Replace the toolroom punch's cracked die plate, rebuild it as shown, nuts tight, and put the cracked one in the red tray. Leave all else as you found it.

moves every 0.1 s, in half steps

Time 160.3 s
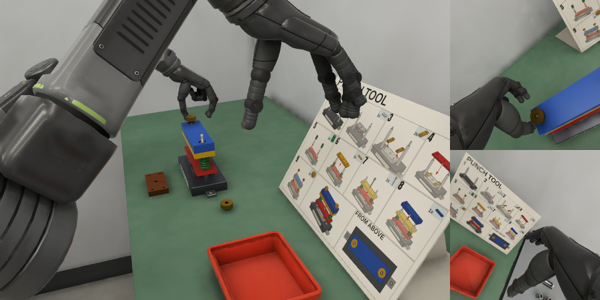C524 R516537362500600500596500529096t515488623i521606624m504606625r487607622l472604602e451537310 L471583506500600500404500472044t511486624i523426626m506426625r490460566l478461559e372553510

L531496488t500494500
L523494475t502495500
L512494465t505496500
L496496462t508498501
L482500465t508502501
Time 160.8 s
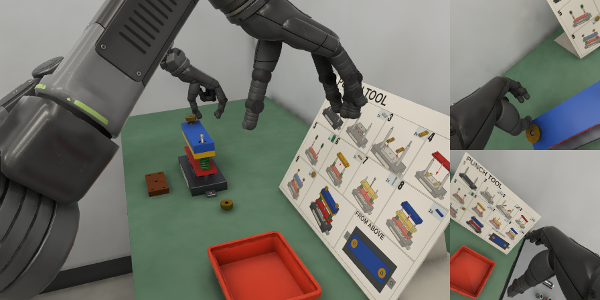C524 R516537362500600500596500529096t515488623i521606624m504606625r487607622l472604602e451537310 L477582503500600500404500472033t509475623i523426626m506426625r490460566l478461559e377552508

L469500476t508506502e478496507
L461500490t505509502
L460500510t502510502
L469500524t498510501
L484500533t495508500
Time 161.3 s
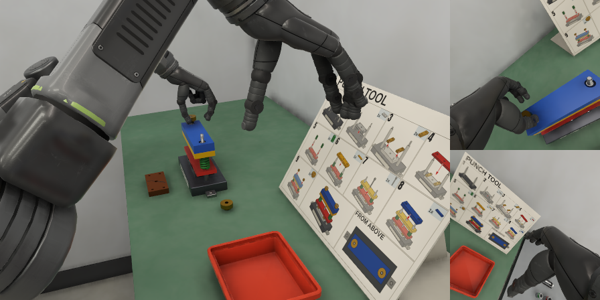C524 R516537361500600500596500529096t515488623i521606624m504606625r487607622l472604602e451537309 L470582500500600500404500472039t523480625i523426626m506426625r490460566l478461559e371552510

L498500538t492505500
L512500533t491499499
L525500525t492494499
L532498506t495490499
L532498490t499489499
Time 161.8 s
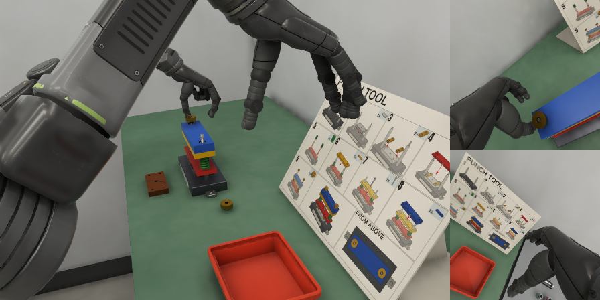C524 R516537362500600500596500529096t515488623i521606624m504606625r487607622l472604602e451537310 L473583507500600500404500472044t511485624i523426626m506426625r490460566l478461559e374553509

L523496475t501492500
L512494465t504493500
L496496462t506496500
L482498465t507500501e492490500
L469500476t507505501
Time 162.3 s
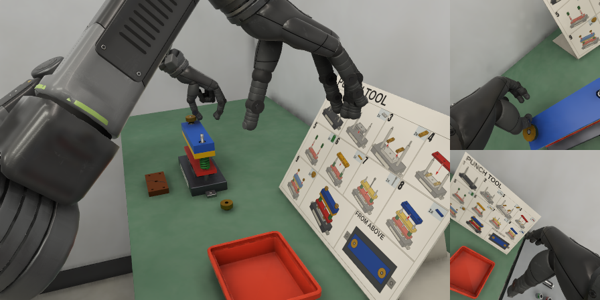C524 R516537362500600500596500529096t515488623i521606624m504606625r487607622l472604602e451537309 L476582500500600500404500472029t512470623i523426626m506426625r490460566l478461559e376552508

L461500490t506509502
L462500508t503511502
L467500524t498512502
L482500533t495510501
L496500538t491507500
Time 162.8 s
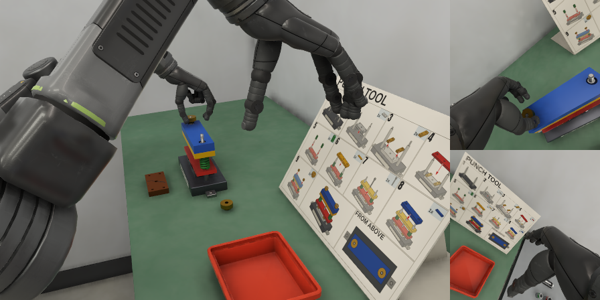C524 R516537361500600500596500529096t515488623i521606624m504606625r487607622l472604602e451537309 L469582501500600500404500472042t523484625i523426626m506426625r490460566l478461559e370553510

L514502535t490501500
L525502525t491495499
L532498508t495491499
L532496490t499490499
L523496475t502492500
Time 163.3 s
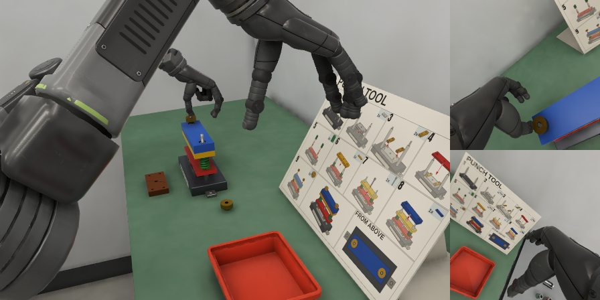C524 R516537362500600500596500529096t515488623i521606624m504606625r487607622l472604602e451537310 L475583506500600500404499472041t509483624i523426626m506426625r490460566l478461559e376553508

L510496465t504494500
L494496462t507497501
L482498465t508501501
L469498476t508505501e478496507
L461500490t505509501e470496510
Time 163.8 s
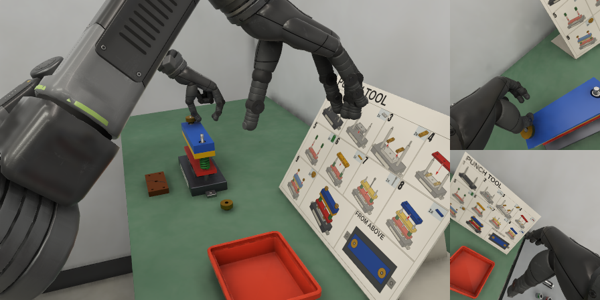C524 R516537362500600500596500529096t515488623i521606624m504606625r487607622l472604602e451537309 L475582499500600500404500473029t516471623i523426626m506426625r490460566l478461559e375552508

L462500508t502510501e469504512
L467502522t498511501
L479502519t495510501
L489500513t492506501
Lt491502500
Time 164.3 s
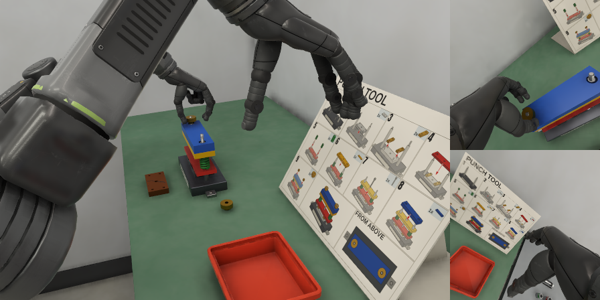C524 R516537362500600500596500529096t515488623i521606624m504606625r487607622l472604602e451537309 L469583500500600500404500472043t521484625i523426626m506426625r490460566l478461559e370553510

Lt494498500
Lt496497500
L498498506t498496500
L501498520t499495500
L509498528t500494499
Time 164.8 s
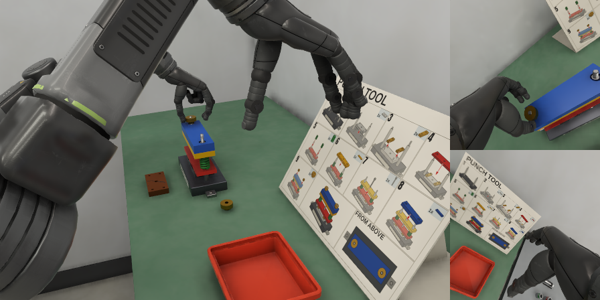C524 R516537362500600500596500529096t515488623i521606624m504606625r487607622l472604602e451537310 L469583503500600500404500472044t512485625i523426626m506426625r490460566l478461559e370553511

L521498525t501493499
L531498512t502494499
L534498496
L527496481t502497500
L516496467t503499500
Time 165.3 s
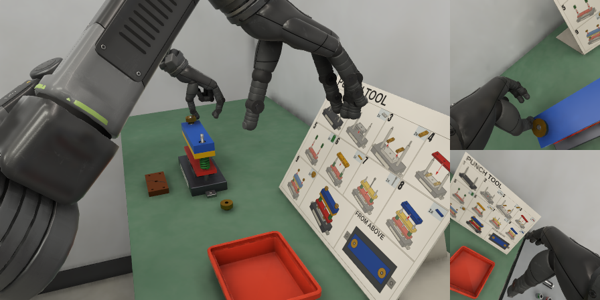C524 R516537362500600500596500529096t515488623i521606624m504606625r487607622l472604602e451537310 L475583506500600500404499472036t512477624i523426626m506426625r490460566l478461559e376553508

L504496462t504501501
L488498461t505503501
L474498467t505506501
L463498482t503508501e472498509
L460498502t501509501e467502512
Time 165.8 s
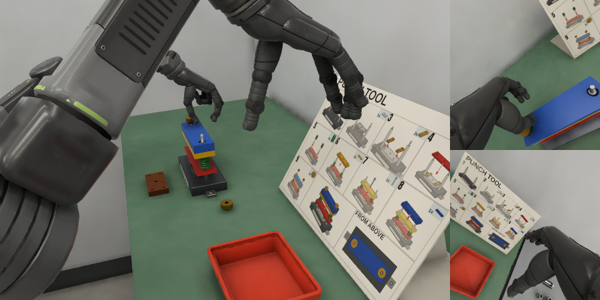C524 R516537362500600500596500529096t515488623i521606624m504606625r487607622l472604602e451537309 L474583498500600500404500473032t518474624i523426626m506426625r490460566l478461559e374552509

L463500518t498508501e467504512
L475500521t497505501
L487500515t494504500
Lt493500500
Lt496498499
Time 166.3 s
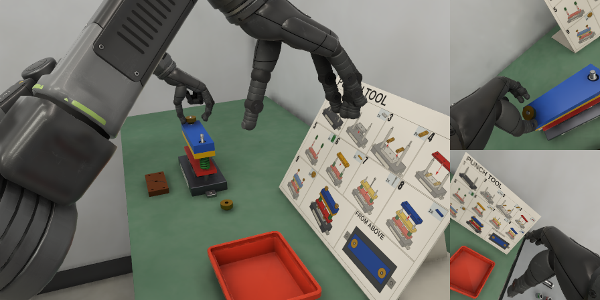C524 R516537362500600500596500529096t515488623i521606624m504606625r487607622l472604602e451537310 L468583501500600500404500472043t517485625i523426626m506426625r490460566l478461559e369553510

Lt497497499
Lt498496499
Lt499495500
L498496498t500495500
Lt500495500
L500496498t501494499
hold
L500496498t501493499
hold
L500496500
L503496512t501492499
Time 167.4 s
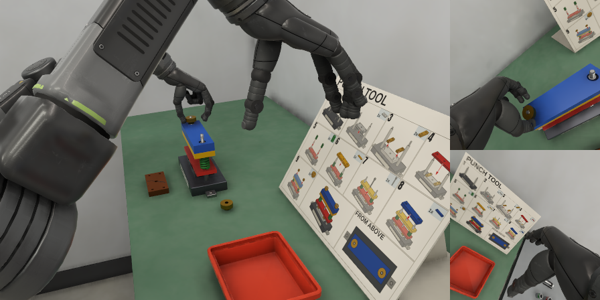C524 R516537362500600500596500529096t515488623i521606624m504606625r487607622l472604602e451537310 L468583501500600500404500472041t514482624i523426626m506426625r490460566l478461559e369553510

L509496526t502492499
L520496529t500490499
L529496520
L534498502t502489499
L533498486t504492499
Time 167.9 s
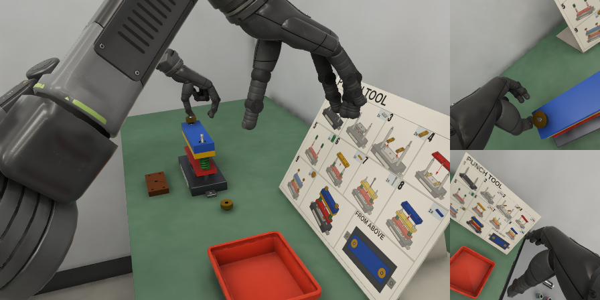C524 R516537362500600500596500529096t515488623i521606624m504606625r487607622l472604602e451537310 L473583507500600500404500472033t513475624i523426626m506426625r490460566l478461559e374553509

L525496475t503497500
L512496465t503501500
L494496466t500506501
L482498469t499507501
L471498482
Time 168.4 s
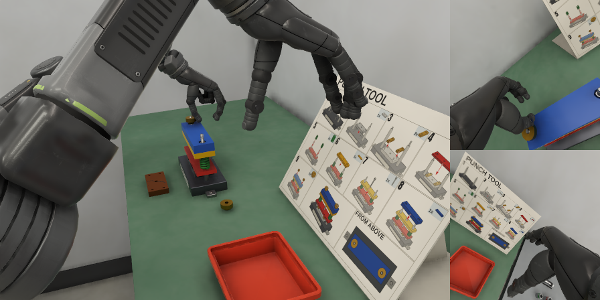C524 R516537362500600500596500529096t515488623i521606624m504606625r487607622l472604602e451537309 L476583499500600500404500472032t516473624i523426626m506426625r490460566l478461559e376552508

L464500492t498508501
L462500510t497509501
L467500522t496510500
L469500518t494508500e476500507
L470500508500492500500t493503499
